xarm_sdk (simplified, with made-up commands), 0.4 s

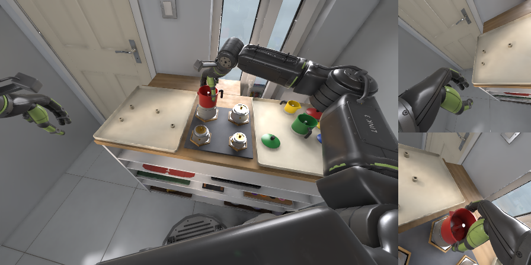R 609 -165 145, -1 0 -100, 98 19 -1, 84, tips 15 -3 125, 24 96 125, 7 96 126, -10 40 65, -21 39 59. L 445 335 204, 1 -1 -100, -99 -17 -1, 31, tips 16 -24 124, 23 -69 125, 6 -70 125, -10 -40 66, -21 -39 59. Base. Camera 98 -15 500, 62 -13 -77, -20 -98 0
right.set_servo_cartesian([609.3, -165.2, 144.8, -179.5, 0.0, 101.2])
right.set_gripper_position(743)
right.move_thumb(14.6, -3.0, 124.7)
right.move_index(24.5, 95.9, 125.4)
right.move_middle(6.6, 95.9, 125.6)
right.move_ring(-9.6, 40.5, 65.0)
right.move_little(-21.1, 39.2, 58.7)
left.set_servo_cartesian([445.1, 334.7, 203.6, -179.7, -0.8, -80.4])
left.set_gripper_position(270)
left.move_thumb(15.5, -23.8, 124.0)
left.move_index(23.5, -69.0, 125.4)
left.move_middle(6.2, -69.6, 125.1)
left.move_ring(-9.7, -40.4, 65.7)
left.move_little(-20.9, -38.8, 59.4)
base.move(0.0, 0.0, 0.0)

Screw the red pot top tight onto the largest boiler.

right.set_servo_cartesian([609.9, -165.9, 141.7, -179.6, 0.7, 55.6])
right.set_gripper_position(601)
right.move_thumb(16.4, 28.1, 124.5)
right.move_index(22.5, 78.2, 126.3)
right.move_middle(6.3, 81.1, 124.5)
right.move_ring(-9.6, 40.4, 60.9)
right.move_little(-20.3, 39.1, 54.8)
left.set_servo_cartesian([445.5, 335.1, 203.8, -179.7, -0.8, -80.4])
left.set_gripper_position(269)
left.move_thumb(15.5, -23.9, 124.0)
left.move_index(23.5, -68.9, 125.4)
left.move_ring(-9.8, -40.0, 65.3)
left.move_little(-20.6, -38.8, 59.4)
base.move(0.0, -0.1, 0.0)
